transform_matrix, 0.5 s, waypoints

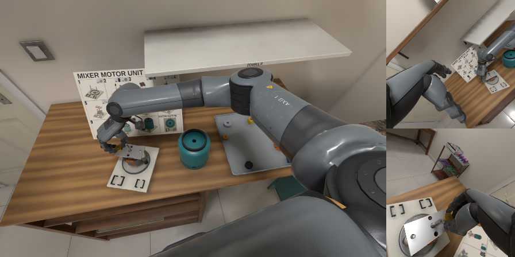R 527 128 1025, 0 0 -100, -14 99 0, 16, tips 16 29 123, 25 64 125, 6 60 123, -13 42 57. L 390 328 1487, 0 1 -100, -94 34 0, 96, tips 17 13 122, 29 -106 123, 6 -107 125, -18 -107 121. Base. Head -20 54. Camera 120 -25 1590, 56 -20 -80, -34 -94 0
right matrix: -0.991 -0.136 0.000 0.527 -0.136 0.991 -0.001 0.128 0.000 -0.001 -1.000 1.025; gripper: 0.016; thumb: 0.016 0.029 0.123; index: 0.025 0.064 0.125; middle: 0.006 0.060 0.123; ring: -0.013 0.042 0.057
left matrix: -0.345 -0.939 0.001 0.390 -0.939 0.345 0.008 0.328 -0.007 0.002 -1.000 1.487; gripper: 0.096; thumb: 0.017 0.013 0.122; index: 0.029 -0.106 0.123; middle: 0.006 -0.107 0.125; ring: -0.018 -0.107 0.121
base: 0.000 0.000 0.000
head: -0.343 0.935

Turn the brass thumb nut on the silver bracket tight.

right matrix: -0.917 -0.400 0.000 0.527 -0.400 0.917 -0.002 0.128 0.001 -0.002 -1.000 1.027; gripper: 0.018; thumb: 0.017 0.030 0.123; index: 0.025 0.063 0.124; middle: 0.006 0.062 0.124; ring: -0.013 0.041 0.067
left matrix: -0.345 -0.939 0.001 0.390 -0.939 0.345 0.007 0.328 -0.007 0.001 -1.000 1.487
